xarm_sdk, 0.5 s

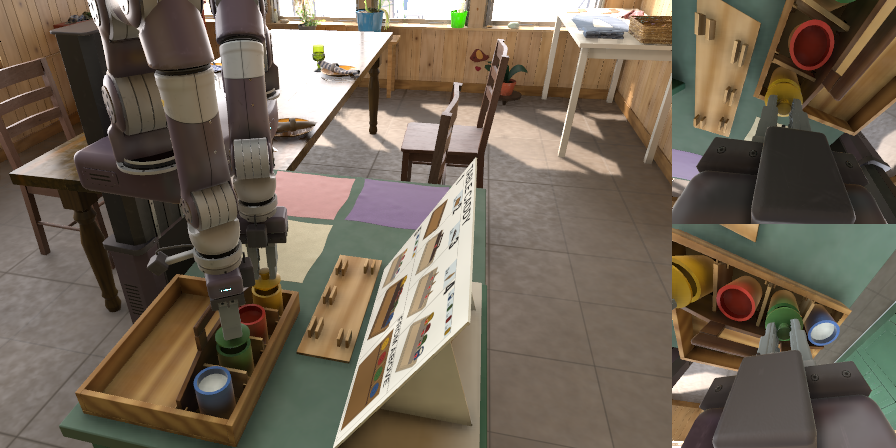R 267 -347 979, 0 0 -100, 60 -80 0, 20. L 254 -196 978, 0 -1 -100, -95 -32 0, 20. Base. Camera 634 -872 1538, -28 81 -52, 95 32 -2
right.set_servo_cartesian([266.7, -347.4, 978.7, 179.9, -0.1, 36.9])
right.set_gripper_position(185)
left.set_servo_cartesian([254.3, -196.4, 978.2, 179.9, -0.9, -71.2])
left.set_gripper_position(185)
base.move(0.0, 0.0, 0.0)

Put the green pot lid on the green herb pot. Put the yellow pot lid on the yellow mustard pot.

right.set_servo_cartesian([267.2, -347.4, 966.8, 179.8, -0.1, 36.9])
right.set_gripper_position(131)
left.set_servo_cartesian([254.8, -196.4, 966.0, 179.9, -0.9, -71.2])
left.set_gripper_position(131)
base.move(0.1, 0.0, 0.0)
